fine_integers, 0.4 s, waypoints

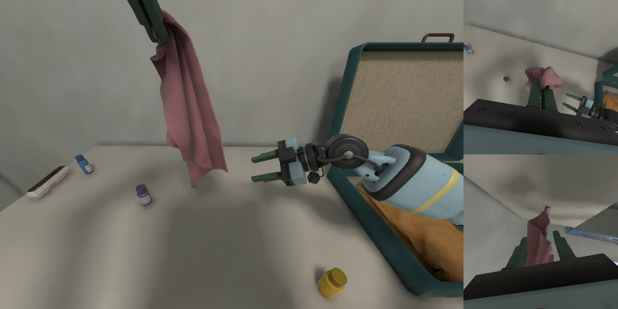R 543 -70 241, 27 84 -47, -91 6 -41, 49. L 539 127 546, 64 1 -77, 0 -100 0, 4. Base. Head 0 34. Camera 205 0 522, 83 0 -57, 0 -100 0
54309,-6963,24147,-16055,13434,4805,4868,53862,12683,54621,-29494,-31,-10678,437,0,0,0,2,6004

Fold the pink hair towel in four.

55326,-4779,24099,-13370,15176,6650,4868,53857,12697,54642,-29496,-74,-10701,214,5,14,0,2,6011
